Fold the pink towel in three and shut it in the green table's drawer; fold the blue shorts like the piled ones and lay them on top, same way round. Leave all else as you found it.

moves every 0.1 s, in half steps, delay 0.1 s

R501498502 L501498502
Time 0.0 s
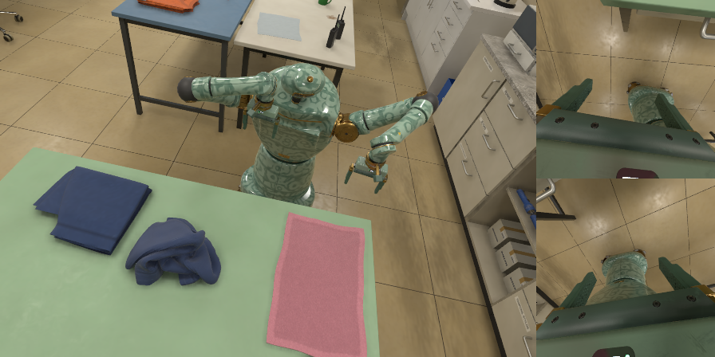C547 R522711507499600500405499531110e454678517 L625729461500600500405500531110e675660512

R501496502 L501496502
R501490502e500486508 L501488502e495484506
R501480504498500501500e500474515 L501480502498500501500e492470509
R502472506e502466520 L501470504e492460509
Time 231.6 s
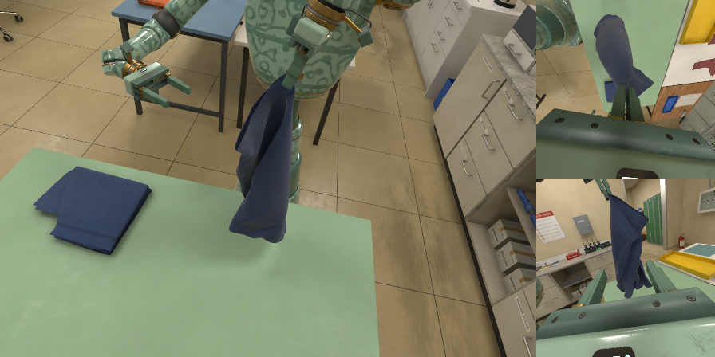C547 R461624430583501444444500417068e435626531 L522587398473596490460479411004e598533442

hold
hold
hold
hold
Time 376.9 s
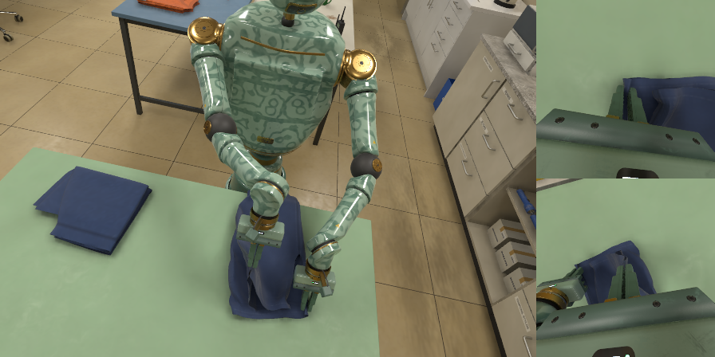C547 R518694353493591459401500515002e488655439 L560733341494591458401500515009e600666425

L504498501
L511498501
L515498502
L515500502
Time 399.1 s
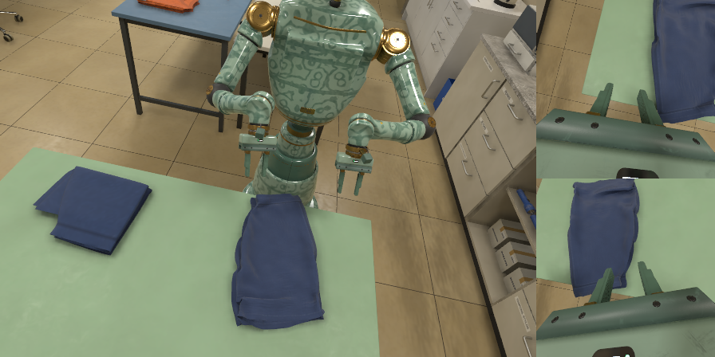C547 R518692431504580440403488479043e481680517 L594698426500586449402509516044e662663480

R496510530489478518503 L470510534489520478500
R494510531489478518500 L472510531489518478500
R494510531489476520500 L472512531489518478503
R494510531489476520500 L472512531490518480500
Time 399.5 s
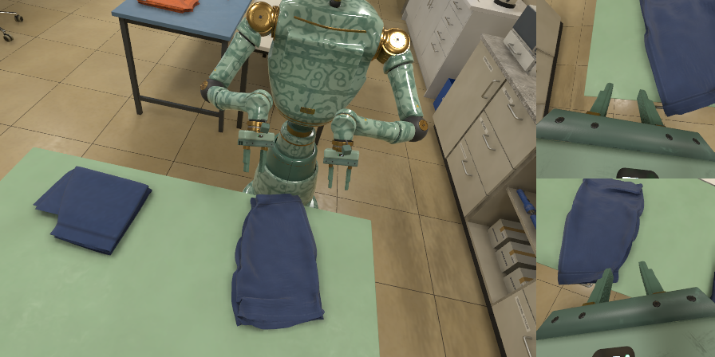C547 R517694437503574433411472465046e474681524 L588701433506581442408527528044e656666480

R494510531489478520500 L474512531490518480500
R494512531489478520500 L472512531491518478500
R494510531489478520503 L472512533491518478500
R494510531489478518500 L472512531489518478500
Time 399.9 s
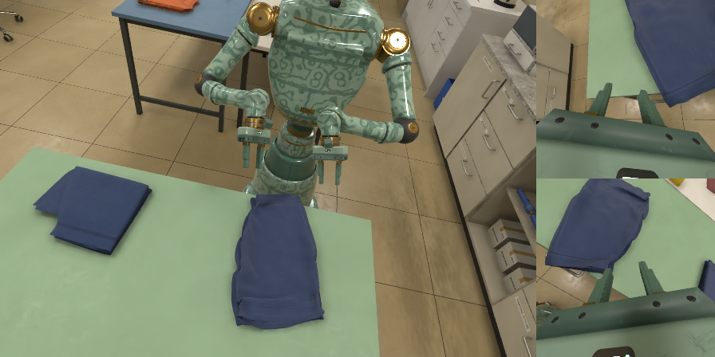C547 R516697444504569428424455453046e467681532 L582703439510575435418543537047e649670480

R496510530487478519503 L472512531489518478504
R496510530487478520500 L472512531489518478500
R496512530489478520500 L472514531490520480500e471508502
R495520526491478517500 L472520525491518482500e471504500
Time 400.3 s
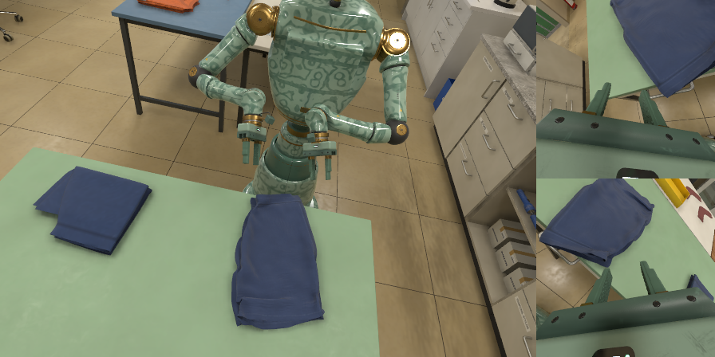C547 R515699450506563422440440447050e461678541 L576706446512568428432559543051e642673481

R495528524491480517500 L472526517491516482500e468502499
R494532523491482517500 L472530512491516482500
R496534522491480517504 L472530512491516482500
R498532521490480515500 L470530513492516481500
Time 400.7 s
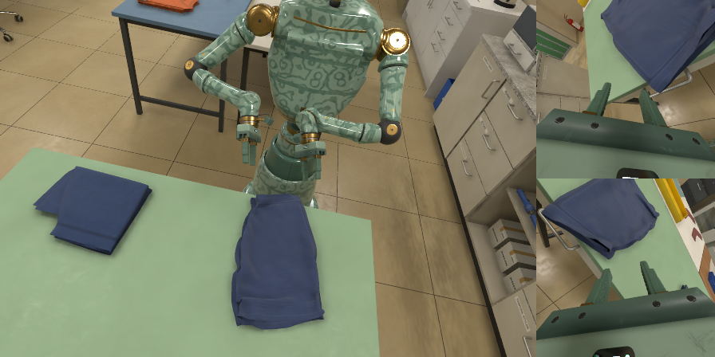C547 R514705456510558419457429444051e456675548 L570712450512560421446571546051e636674481

R497532524490480515500 L469530513492516481503
R497532524490482515500 L470528513491516482500
R496532522489482518503 L472528512491516482500
R496532522489480518500 L470530513491516484500
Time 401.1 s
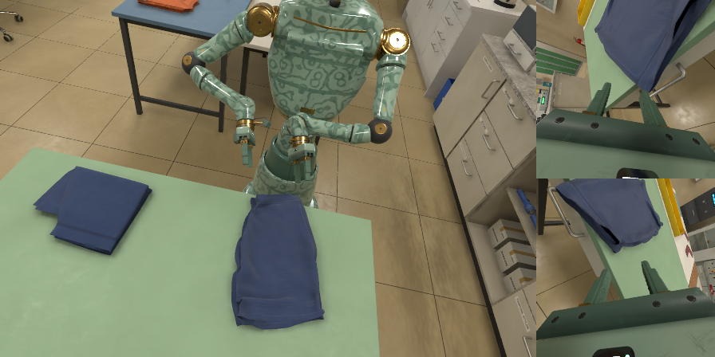C547 R513712460515553417474421445057e453672553 L563719452510553416463580546051e628675482

R496532522491480517500 L470530513493516483504e459496504
R497532524491482517500 L470530513492516481500
R499530523490482515500 L470528513491516482500
R499532523490480515500 L471530515492516481500
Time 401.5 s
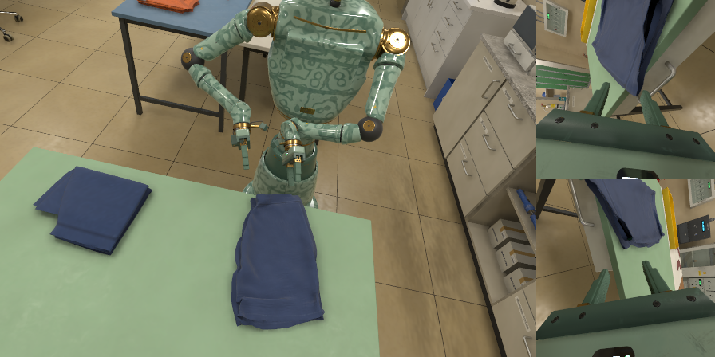C547 R513719465520549415493414449057e451671558 L557726455507546412480587544055e619675484

R496530522492482515503 L472528512493514483500
R498518513495488510500 L481518508495510491500
hold
R502500501
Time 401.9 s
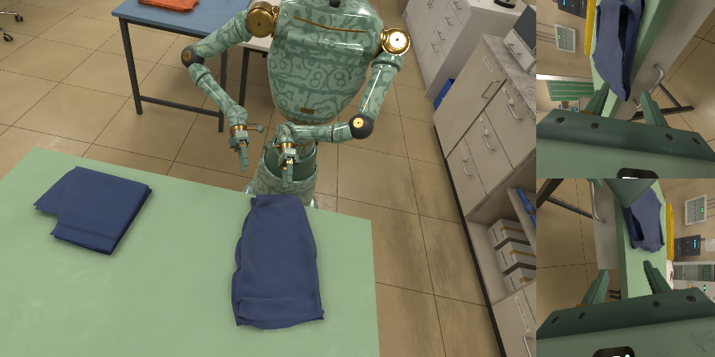C547 R512724469525546415506412454060e451670561 L552731457504541409492591541055e612676487

hold
hold
hold
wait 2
R499498498 L502500499
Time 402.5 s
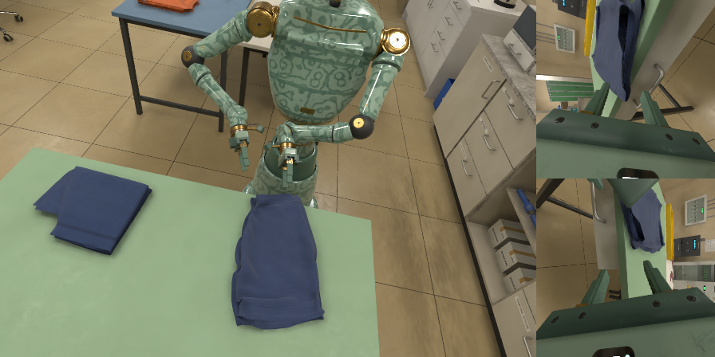C547 R512725469525546415506412453060e451670561 L552731457503542409492591541055e612676487

hold
hold
hold
L508502485
L514504469
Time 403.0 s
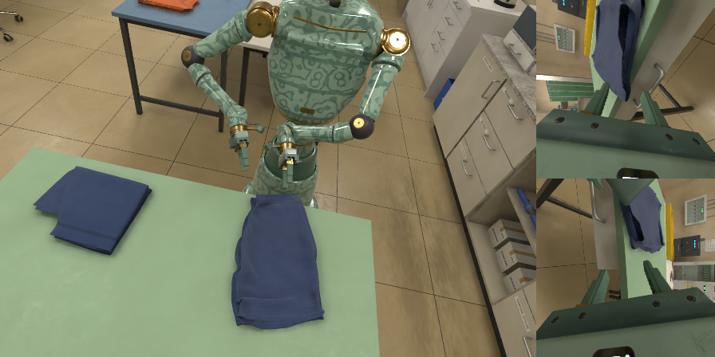C547 R512724468525546415506412453060e451670561 L552731457503542409492591541055e612675487

L516506462501498498500e505482482
L515506464e503482482
L510504472500500500500e502486487
L506504477500500500497
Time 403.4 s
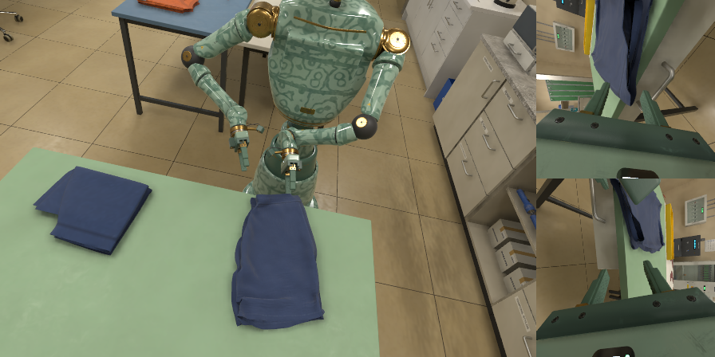C547 R512724468525546415506412453060e451671561 L555732450505542409492591542055e613672483

L503504480500500500500
L501504481
L501504481
L501504481500500500489
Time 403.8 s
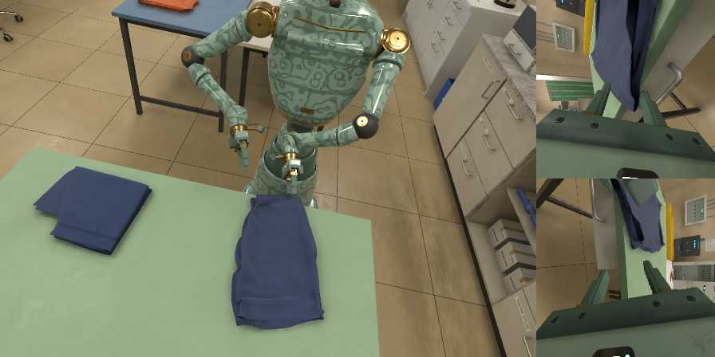C547 R512724468525546415506412453060e451670561 L556733445504542409492591541052e613671482

L501502489
L501500498500500500491
L500498500
L500496500500500500490
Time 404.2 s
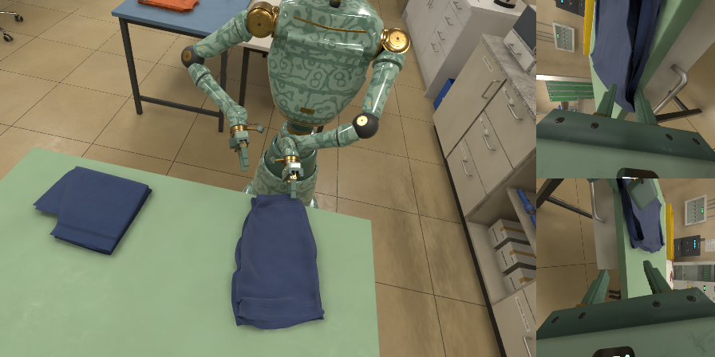C547 R512724468525546415506412453060e451670561 L556734442504542409492591541032e613670482

L500496500
hold
L500498500
L500498500500500500490
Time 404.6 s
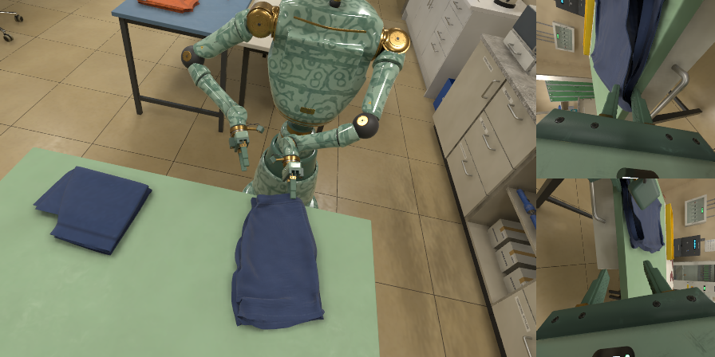C547 R512724468525546415506412453060e451670561 L556733442504542409492591542022e613670481

L500498500500500500478
hold
hold
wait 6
R506502500500502500500 L506498507500502500500
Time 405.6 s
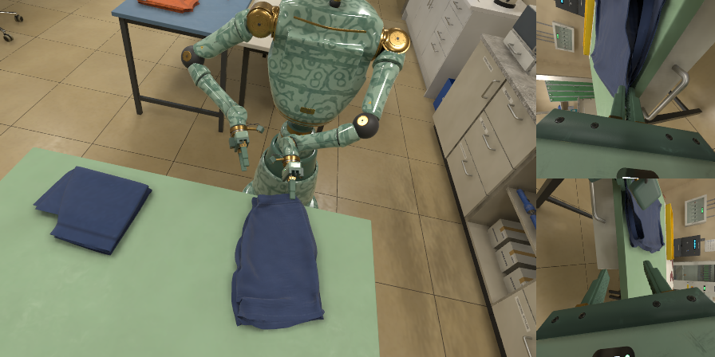C547 R512724468525546415506412453060e451670561 L556733442504542409492591542005e613670481

R511504503498504501503 L511498516500504500500
R516504504498504501500 L512498519500504500500
R513504502498504501500 L512498519500504500500
R513504502500504500500 L509498518500504500500
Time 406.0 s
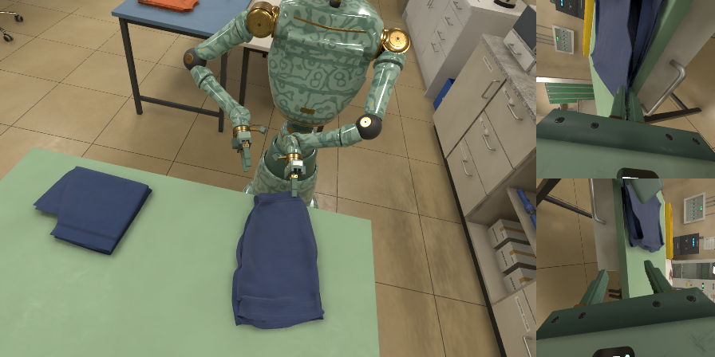C547 R515725469523546414505411454063e453673562 L558733445502542409493591542005e615670481

R513504502498506501500 L509498518500504500500e512498497
R516504504 L509498518498504501500e510498497
R514504504498504501503 L511498517498504501500
R516504504498504499500 L512498519500504500500
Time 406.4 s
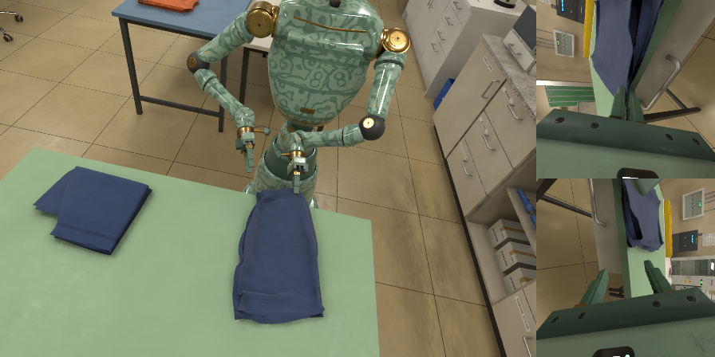C547 R517726469520545413504411455063e456676562 L560733449499542409494591542005e618670480

R513504502498504501500 L512498519500504500500
R513504502498504501500 L509498518500504500500
R513504502500504500500 L509498518500504500500
R515504502500504500500 L511498517500504500500
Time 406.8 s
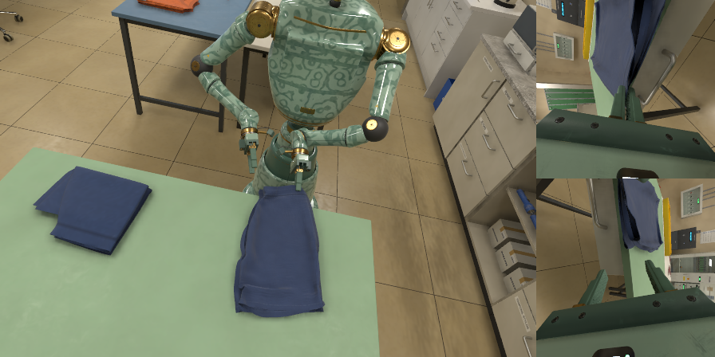C547 R520728470517544412502410456066e459680563 L562732453496542409495591542005e622671480

R516504504498504501503 L511496517500504500500
R516504504498504501500 L511496517500504500500
R513504502498504499500 L510498520498504501500
R513504502498504499500 L509498518498504501500
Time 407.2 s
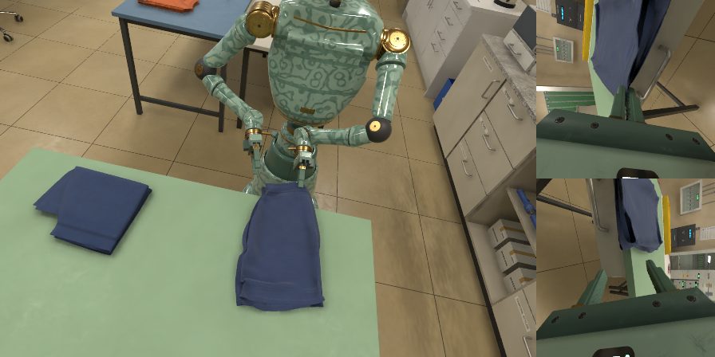C547 R523729470515543411501410457069e463683564 L565732456493542410496590543005e625672480

R511504503498504501500 L509498518500504500500e508498498
R509502502 L507498510
R504500501500502500500
R501500502
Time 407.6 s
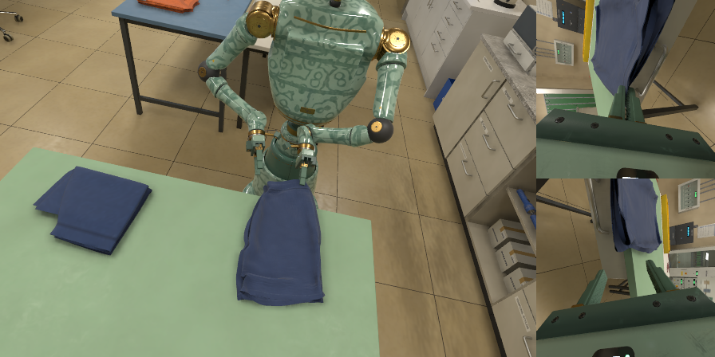C547 R525729470513542410500409458069e466686565 L566732459491542410497591542005e627672480

hold
hold
R507502488
R515504475
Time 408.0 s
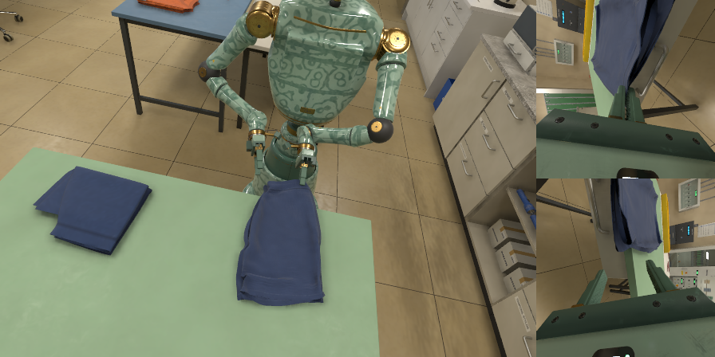C547 R525730470512542410499409458069e467686565 L566732459491542410497591542005e627672480

R520506469
R519506472500498500500
R519506473
R519506472500500500497
